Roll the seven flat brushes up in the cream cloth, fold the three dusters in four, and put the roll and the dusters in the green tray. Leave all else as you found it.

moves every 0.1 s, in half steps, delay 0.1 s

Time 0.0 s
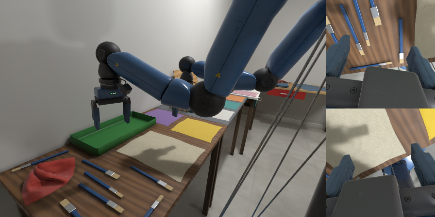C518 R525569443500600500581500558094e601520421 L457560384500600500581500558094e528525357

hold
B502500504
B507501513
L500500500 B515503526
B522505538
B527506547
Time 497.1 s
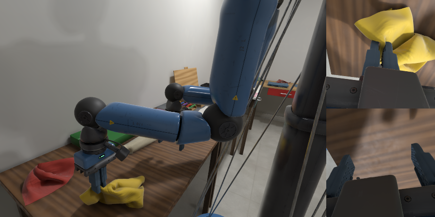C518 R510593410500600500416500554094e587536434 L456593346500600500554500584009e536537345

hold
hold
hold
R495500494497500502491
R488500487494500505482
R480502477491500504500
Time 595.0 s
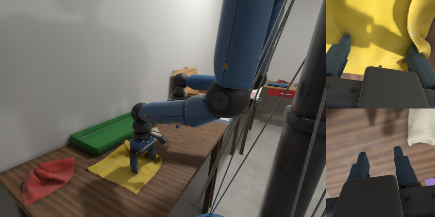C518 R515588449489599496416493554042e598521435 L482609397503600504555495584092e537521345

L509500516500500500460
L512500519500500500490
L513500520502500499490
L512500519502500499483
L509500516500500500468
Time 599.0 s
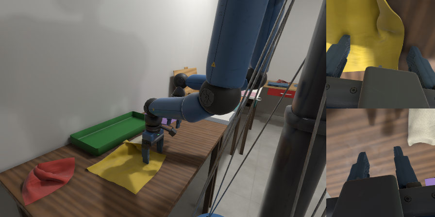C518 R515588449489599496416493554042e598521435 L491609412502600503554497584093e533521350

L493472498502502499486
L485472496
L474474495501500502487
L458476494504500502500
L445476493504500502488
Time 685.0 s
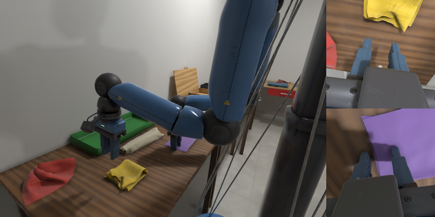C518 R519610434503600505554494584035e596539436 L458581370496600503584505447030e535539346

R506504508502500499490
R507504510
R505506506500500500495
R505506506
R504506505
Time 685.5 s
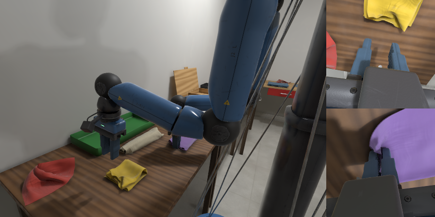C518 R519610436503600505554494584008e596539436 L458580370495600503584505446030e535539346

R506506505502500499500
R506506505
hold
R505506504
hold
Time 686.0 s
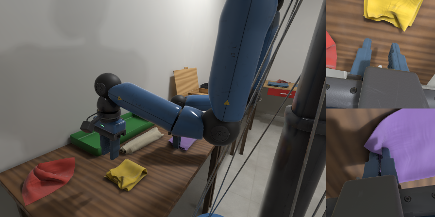C518 R520610436504600506554493584008e597539436 L457581370496600503584505447030e535539346

hold
hold
R501502502500500500497
R504504502
hold
R504502502
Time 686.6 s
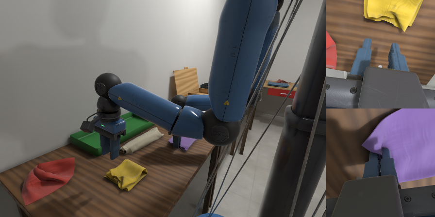C518 R520610437503600506554493584004e597539436 L458581370495600503584505446030e535539346

R502498503
R504492505498500501500
R506484508
R508478511497500502500
R508472514497500502500
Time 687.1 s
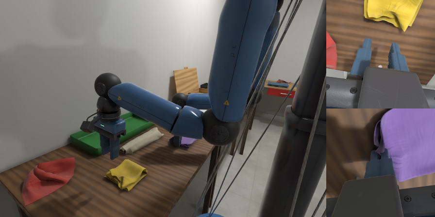C518 R521607438502600504554495584004e600539436 L457581370496600503584505446030e535540346

R511472514497500502500
R510474513497500502500
R508478511497500502500
R504484509
R502488506498500501500
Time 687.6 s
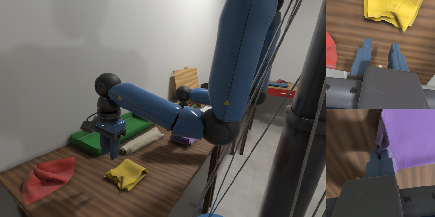C518 R524601442500600501554499584004e603539436 L457581370496600503584505447030e535539346

R502494503
hold
hold
hold
R501492502496500501500
R504484505494500502500
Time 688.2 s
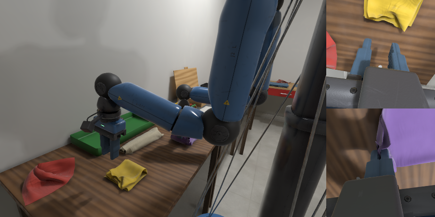C518 R524600442500600500554500584004e604539435 L457581370496600503584505447030e535539346

R504476509494502505500
R507470512494502505500
R510468517492500503500
R512472519492500503500
R513478520491500504500
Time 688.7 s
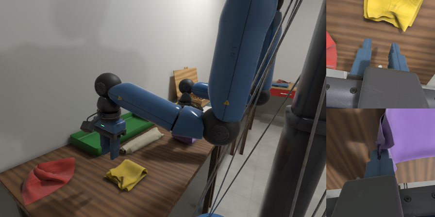C518 R526593445496600494554507584004e606539434 L457581370496600503584505447030e535539346

R514480522490500507500
R518482527489500508500
R521486532488500507500
R521490532488500507500
R520494533489500508500
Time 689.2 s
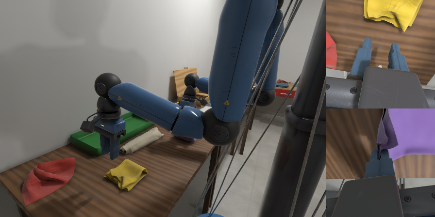C518 R531587453489598483553520582004e609538429 L458581370496600503584505447030e535539346

R520498533489500508500
R521502532488500507500
R523508530488500507500
R521512532488500507500
R520514530489500508500
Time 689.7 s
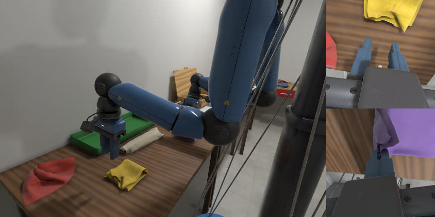C518 R537588462482594471551534579004e606538425 L457581370496600503584505447030e535539346

R520514530489500508500
R518516527489500506500
R515520526489500506500
R515524524488500507500
R514524522489500508500
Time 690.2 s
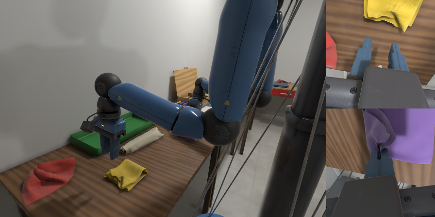C518 R541593469475589461548547574004e601539427 L457581370496600503584505447030e535539346

R512526519490500507500
R510528517489500506500
R509528516489500506500
R511528514492500506500
R510530513492500506500
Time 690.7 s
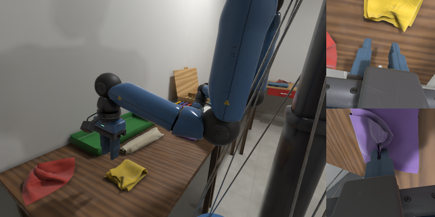C518 R544600474470582452545557569003e597539431 L457581370496600503584505447030e535539346

R508528511491500504500
R504522509491500504500
R504514505494500505500
R502506503
hold
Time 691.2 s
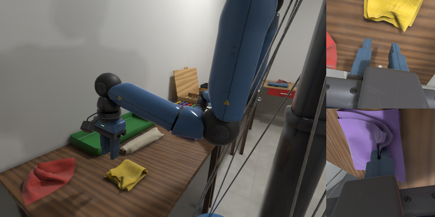C518 R546607477465576446542564564003e594540437 L457581370496600503584505446030e535539346

R500500500500500500500
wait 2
R501500502
R504500505
R506500508
R504500509500500500506
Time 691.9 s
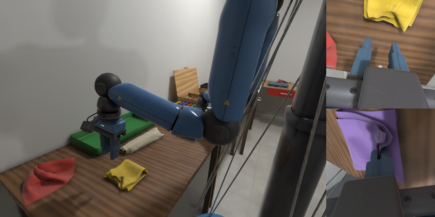C518 R547607477465576446541564564003e594539438 L457581370496600503584505447030e535539346

R503498508
R502496503500500500515
R502494503
R502494503
R505494506
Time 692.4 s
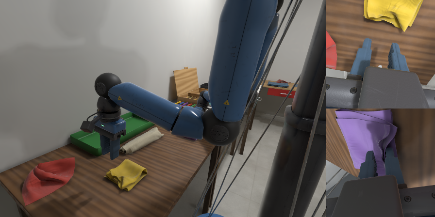C518 R547606479465576446542564564018e594539438 L457581370496600503584505447030e535539346

R507496510502500499500
R508498514503500498500
R510500517503500498500
R512500519503500498500
R513500518505500496500
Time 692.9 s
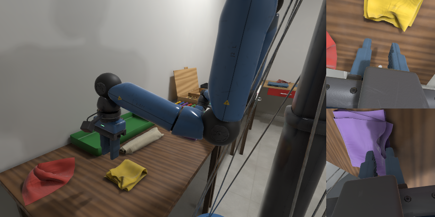C518 R550605482466578447542563565018e593539440 L457581370496600503584505447030e535539346

R512498516505500496500
R508498514506498498500
R504494509512494496500
R503488508518490497500
R502480509520486497500
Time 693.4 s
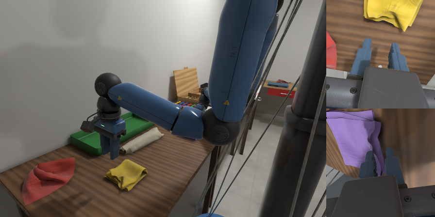C518 R552604486471583453542556572018e594539439 L457581370496600503584505447030e535539346

R500474510524482495500
R500474510524482495500
R499476508522482496500
R498476504519478498500
R496476501517474500503
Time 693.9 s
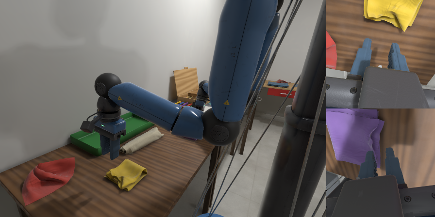C518 R552598489481593468530537588018e596539434 L457581370496600503584505447030e535539346

R493478498514472499500
R491478494513470498505
R490476490514468499500
R489476488514468499500
R486478488514470499500
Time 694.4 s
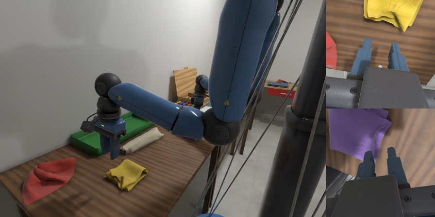C518 R550591487490597477504523597023e597539432 L457581370496600503584505446030e535539346

R486478488514470499503
R488480487514470499500
R489482488513472498500
R488484491512474499500
R490488493510476500504
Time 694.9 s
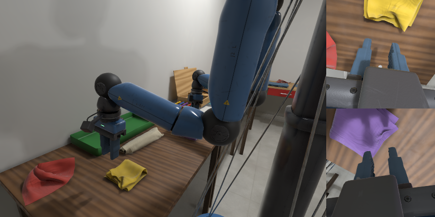C518 R547586484496599488479511597026e599539430 L457581370496600503584505447030e535539346

R494492495510480500500
R496494495509482498500
hold
hold
R500500500501500502500
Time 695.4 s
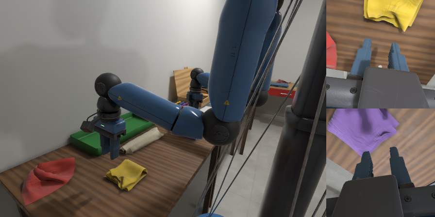C518 R545584483498600495462504593030e601539430 L457581370496600503584505447030e535539346

hold
R500500500500500500500
hold
R498500497500496500500 L496500501501492502500
R494500492500492500500 L490500500504484502500
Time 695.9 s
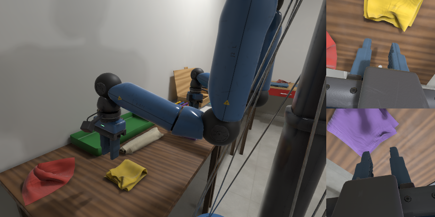C518 R545584483498600496461503592030e601539429 L457581370495600503586506448030e535539346

R488498487501490502500 L482498499506480501500
R484498482503488500500 L473498498504476499500
R478498474503486500500 L463498497506472501500
R473498470503486500500 L458500497506472501500
R469500466501484502500 L453498497506470501500
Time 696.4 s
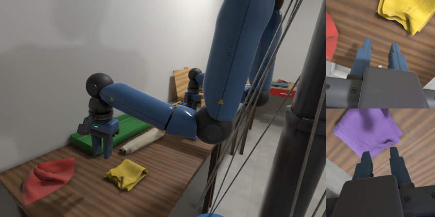C518 R540584478498600497452501588030e602539430 L450580370493600507594508468030e531539347

R467500462501484502500 L448498497506468501500
R466498461503484500500 L445498496507466502500
R463496457503482500500 L442498496507466502500
R462498456501482502500 L439498495507466502500
R462498456501482502500 L438498497507466502500
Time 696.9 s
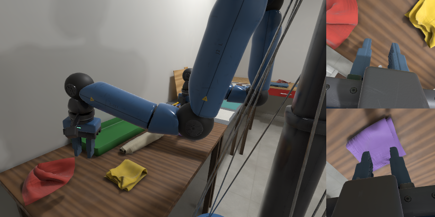C518 R531584467498600500438499579030e603539432 L435580369490599510599510499030e519538349

R462498456501484502500 L439498495507466502500
R463498457501484502503 L441496494506466501503
R465498459503482500500 L442496496506466501500
R466498461502484499500 L445498496507468502500
R469498466500484500500 L452498496507470502500
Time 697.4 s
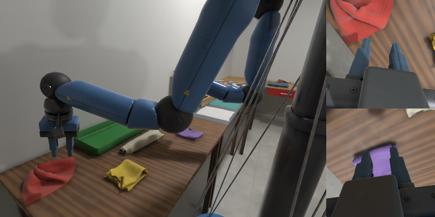C518 R519583454497600502425497566033e597539436 L417580368485598512593510535033e504534350

R473498468501484502500 L458498497507470502500
R478498474501486502500 L463498497504472502500
R482498479501488502500 L469498498504476502500
R486498485501490502500 L479498498504478502500
R493500490501492502500 L487498500503482500500
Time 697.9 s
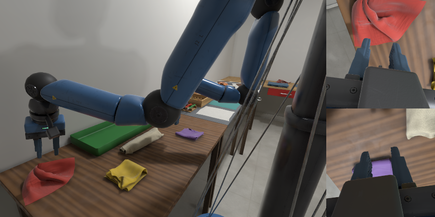C518 R513583448496600503417495556033e593539436 L407580367480597512581509557033e498531350

R498500497500494500500 L494498499503490500500
hold
hold
hold
R494500495497502502500 L502500503497504500500
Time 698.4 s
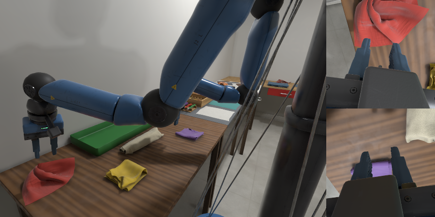C518 R513583447496600503416495554033e593539436 L407579367480597513579508561033e498531350

R486502491494504505500 L503504508497508500500
R476504485490504507500 L506506515497510500500
R466504478488504507500 L510508523496512498500
R460504473486504508500 L512512526496514498500
R453506470486506508500 L513514530496516498500
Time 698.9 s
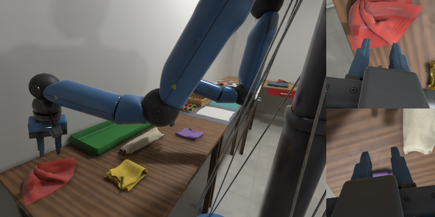C518 R507584443491599495418496557033e591539437 L408581371482598512584509554033e498531351

R448508467486506508500 L515516534496516498500
R445508463486504511500 L515514536494516499503
R444508462486504511500 L516516535494516499500
R444506465484506509500 L516516535496516498500
R448506467484506509500 L515514534496516498500
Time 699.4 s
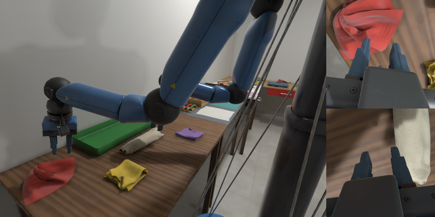C518 R492586434482597482421497562033e582539437 L413586380485598509591510540033e499531355

R450506467486506511500 L512512533496514498500
R457506472487504510500 L513512528496514498500
R463504477488504507500 L512510523496514498500
R474502482489504506500 L508506517497512500500
R483500488492504506500 L504504512497508500500
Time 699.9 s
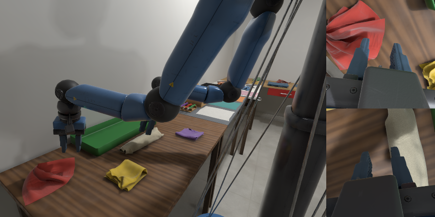C518 R479588426473592470425499566033e574537438 L416589388488599507596510525036e499531358

L502502503499504498500
R500500500498500501500
hold
hold
L500504497500500500491
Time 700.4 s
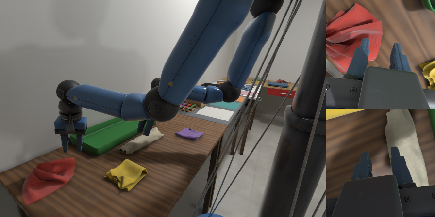C518 R478588425471591469425499567033e574537438 L416589389488599507597510524036e499530359

L498510494499500498482
L497518490496500495500
L496524485496500495473
L496528481498500494500
L497530482498500494486
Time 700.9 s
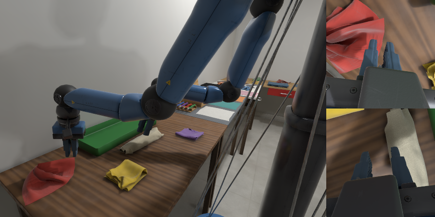C518 R478588425471591469425499567033e574537438 L416594386492600505597507523009e497529359

L496530488496500495500
L497530490496500495500
L497528492498500497500
L498528497498500497500
L496526501498500497500
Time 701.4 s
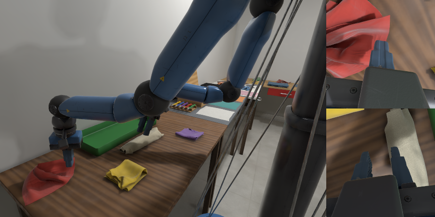C518 R478588425471591469425499567033e574537438 L414603383496600502597503523000e492527359

L497526502498500497500
L495524504498500497500
L497520502498500497500
L497514500
L500510500
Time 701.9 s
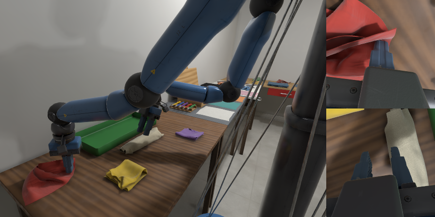C518 R478588425471591469425499567033e574537438 L413610384500600500597500523000e485522361

L500506500
L503504500500502500500
L506506501500504500500
L510506500500508500500
L518506501499512498500
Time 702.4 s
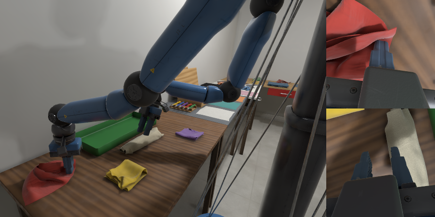C518 R478588425471591469425499567033e574537438 L413610384499600500598501521000e485522362

L527506502500514497500
L532506503502516499500
L536506505500516500500
L538506507499516498500
L538506507499518498500
